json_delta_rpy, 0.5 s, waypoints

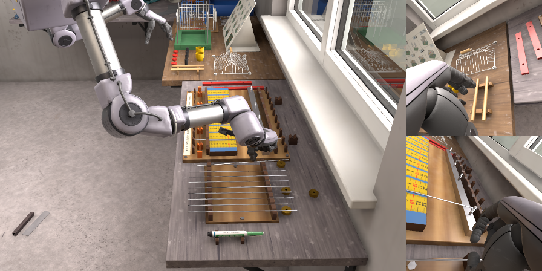R 455 -397 44, 13 13 -98, 87 46 18, 4, tips 15 33 108, 22 60 110, 5 44 74, -11 40 66, -27 38 60. L 487 386 190, 0 0 -100, -100 0 0, 96, tips 15 12 123, 26 -105 124, 5 -106 125, -16 -106 122, -40 -102 103. Base. Camera -185 -1173 743, 42 73 -53, 86 -50 -1

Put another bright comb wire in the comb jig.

{"right": {"position": {"x": -28.4, "y": 18.8, "z": -7.3}, "rotation": {"roll": -0.7, "pitch": -0.1, "yaw": -0.4}, "thumb": {"thumb_x": 0.7, "thumb_y": -0.7, "thumb_z": 0.0}, "index": {"index_x": 0.2, "index_y": 0.0, "index_z": 0.0}, "middle": {"middle_x": 0.0, "middle_y": 0.0, "middle_z": 0.1}, "ring": {"ring_x": -0.1, "ring_y": 0.0, "ring_z": 0.1}, "little": {"little_x": 0.0, "little_y": 0.0, "little_z": 0.1}}, "left": {"position": {"x": 0.1, "y": 0.1, "z": 0.1}, "rotation": {"roll": 0.1, "pitch": 0.0, "yaw": 0.0}, "thumb": {"thumb_x": 0.0, "thumb_y": -0.1, "thumb_z": 0.0}, "index": {"index_x": 0.0, "index_y": 0.1, "index_z": 0.0}, "middle": {"middle_x": 0.0, "middle_y": 0.1, "middle_z": 0.0}}, "base": {"forward": 0.1, "left": 0.0, "turn_left": 0.0}}
